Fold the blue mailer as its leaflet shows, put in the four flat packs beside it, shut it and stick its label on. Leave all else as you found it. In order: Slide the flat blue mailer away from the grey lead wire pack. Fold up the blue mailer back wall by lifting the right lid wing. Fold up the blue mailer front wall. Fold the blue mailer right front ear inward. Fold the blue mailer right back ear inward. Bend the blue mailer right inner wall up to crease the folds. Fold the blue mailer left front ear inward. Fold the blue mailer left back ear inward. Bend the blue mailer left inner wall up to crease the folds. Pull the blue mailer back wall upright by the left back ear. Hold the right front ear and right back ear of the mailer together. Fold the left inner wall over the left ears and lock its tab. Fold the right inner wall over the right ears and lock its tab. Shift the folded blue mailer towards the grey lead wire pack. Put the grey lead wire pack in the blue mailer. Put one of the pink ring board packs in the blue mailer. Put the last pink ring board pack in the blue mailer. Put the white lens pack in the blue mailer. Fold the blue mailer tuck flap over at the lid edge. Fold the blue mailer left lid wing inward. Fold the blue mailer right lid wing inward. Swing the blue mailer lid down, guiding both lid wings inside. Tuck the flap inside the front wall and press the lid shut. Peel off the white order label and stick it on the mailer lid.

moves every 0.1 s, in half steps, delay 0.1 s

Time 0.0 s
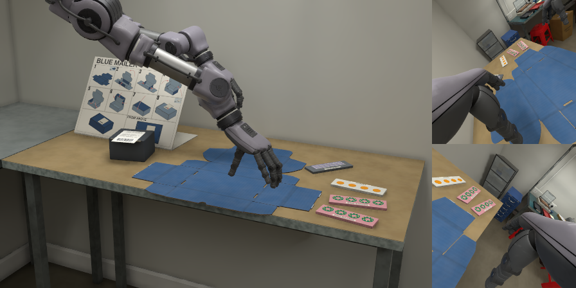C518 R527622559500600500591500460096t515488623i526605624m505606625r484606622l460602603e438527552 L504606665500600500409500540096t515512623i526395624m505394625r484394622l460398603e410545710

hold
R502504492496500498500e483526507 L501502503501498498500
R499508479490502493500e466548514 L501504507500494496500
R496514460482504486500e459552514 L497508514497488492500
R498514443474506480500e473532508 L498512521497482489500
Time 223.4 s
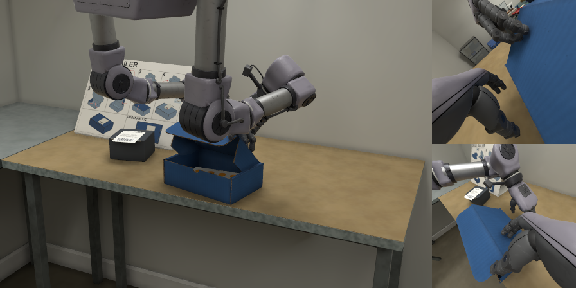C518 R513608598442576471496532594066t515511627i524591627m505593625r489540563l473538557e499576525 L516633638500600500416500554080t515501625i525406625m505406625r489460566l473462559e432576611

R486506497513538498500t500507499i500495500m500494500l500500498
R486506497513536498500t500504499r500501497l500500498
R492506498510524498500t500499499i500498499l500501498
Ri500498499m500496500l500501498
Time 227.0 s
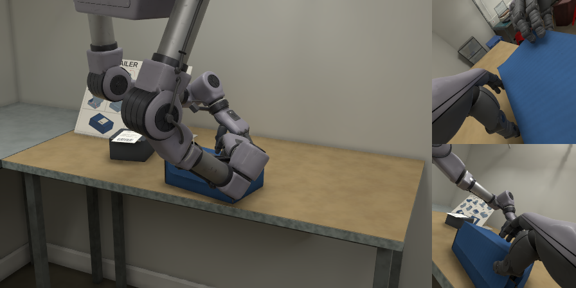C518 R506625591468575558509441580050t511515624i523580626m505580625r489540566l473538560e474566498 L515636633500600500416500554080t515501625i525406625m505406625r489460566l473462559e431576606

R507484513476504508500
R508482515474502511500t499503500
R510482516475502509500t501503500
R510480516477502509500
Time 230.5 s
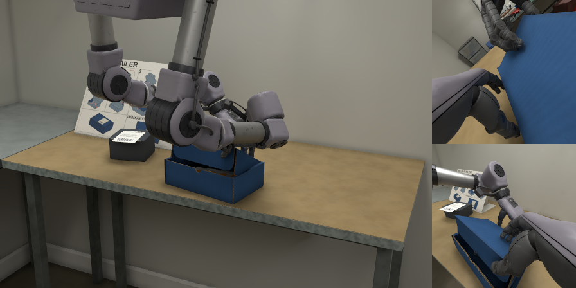C518 R511619599452586519520490597053t515512625i523580626m505581625r489540566l473538560e484571504 L515636633500600500416500554080t515501625i525406625m505406625r489460566l473462559e431576606

R495524493516502490500
R495524493518500491500
R495524493518500491500
R494522495516500490500
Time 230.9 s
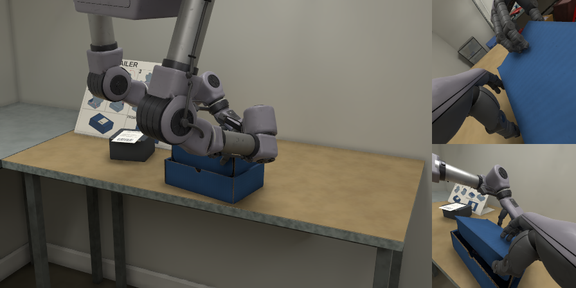C518 R510623597457585530520477595052t515514624i523580626m505582625r489540566l473538560e480569501 L515636633500600500416500554080t515501625i525406625m505406625r489460566l473462559e431576606

R493518496514498491500t499511499m500497500
R494512499501500498500m500496500
R493506501478504504500
R494504503464502508500t500509500m500495500
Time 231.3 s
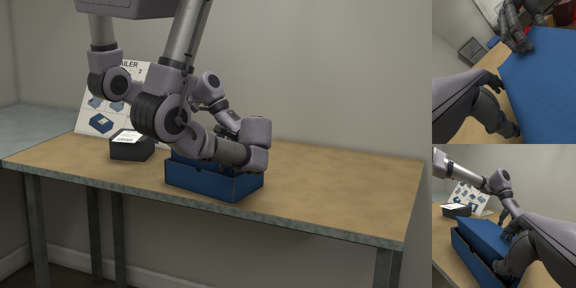C518 R509625596461585534519471594052t514515624i523580626m505584625r489540566l473538560e477568500 L515636633500600500416500554080t515501625i525406626m505406625r489460566l473462559e431576606

R496510503460498513500m500493500
R501514503460492515500
R503516504462490516500t501510499i500499500m500497501
R503516504465492515500t501513498i500496499m500496500r500500499l500500499
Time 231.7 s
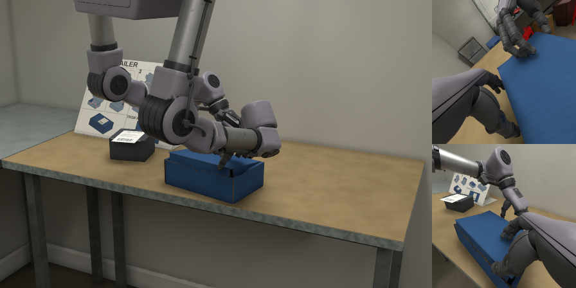C518 R508626596453588512519497598054t515513625i523580626m505583625r489540566l473538560e481570503 L515636633500600500416500554080t515501625i525406626m505406625r489460566l473462559e431576606

R504512502472494515500t501510498i499492499m500495499r500500497l500500497 Li500499500
R501510498481498510500t500493500i500502500m500498500r500499500l500500501
R499510497488498505500r500500501l500500501
R499508497
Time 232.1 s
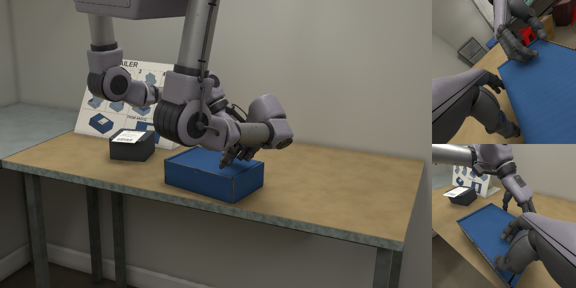C518 R509628596446584496516514598043t515521623i523577625m505580624r489540565l473538559e487573510 L515636633500600500416500555080t515501625i525405626m505406625r489460566l473462559e431576606

Ri500502500m500500501
R497506496497500501500m500501502
hold
Rm500502502
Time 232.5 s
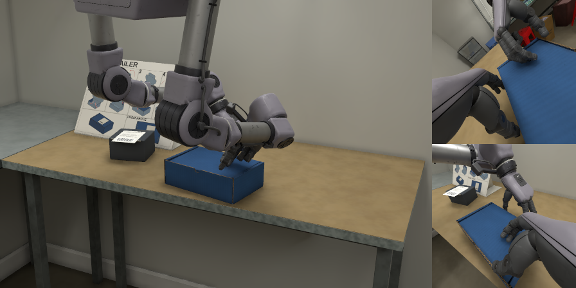C518 R509628596446584495515515598051t515514624i524580625m505579625r489540566l473538559e488574511 L515636633500600500416500555080t515501625i525405626m505406625r489460566l473462559e431576606

hold
Rm500503502
R496498495499498497500 L502496501i500501500
R496482495501494494500m500504502 L505488507i500501499
R495462488504486488500 L506476510t500498500i500503500m500503500
R500444475507480483500m500500499 L504462509t500494500i499505500m500507500
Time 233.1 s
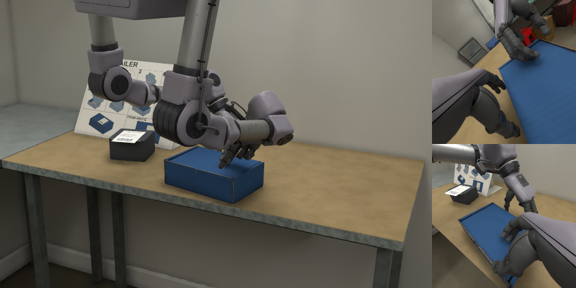C518 R509626595448586494513514598053t515514624i524580625m505582627r489540566l473538559e487573510 L516635633500600500416500555080t515501625i525406625m505406625r489460566l473462559e432576607

R503448452508478480500 L495444504t500491500i499508501m500510500
R504466432510476481500m500498499 L484424505t500490500i499510500m500511500
R503480420510474481500 L460426515499496497500t500490500i499511500m500511500
R502488418508476480500 L434448527499490493500t500490500i499510500m500511500
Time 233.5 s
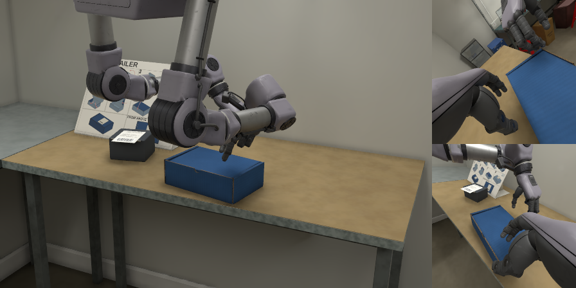C518 R510617585462592493498507600052t515514624i524581625m505581626r489540566l473538559e486571501 L514622635501600500416500555060t515491625i524416626m505417626r489460566l473462559e430576608

R502492418508476480500 L411476537499480484500t500491500i499510500m500505500
R502494415508476480500 L399492538500470475500t500491500i500505500m500505500
R504492414509476478500 L396498538501462469500t500497500i500505500m500504500
R504492414509476478500 L399500538499460468500t500497500
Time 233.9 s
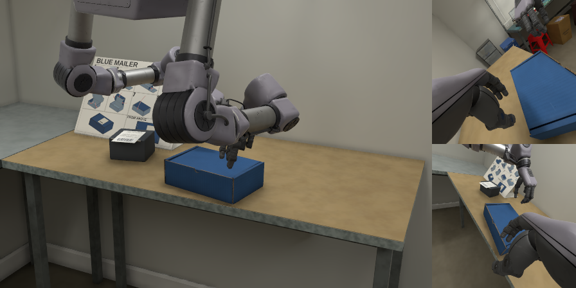C518 R511615567478597494482502598052t515514624i524581625m505580626r489540566l473538559e490563481 L497616642514599501409512541040t515480625i523426626m505425626r489460566l473462559e407574613

R504494414509476478500 L401500538500458466500t500497499i500504499m500502499
R503494416508476480500 L401502538500458466500t500498500i500501500
R502494427507480481500 L401502538502458467500
R503494443506484485500 L403504539501458469500
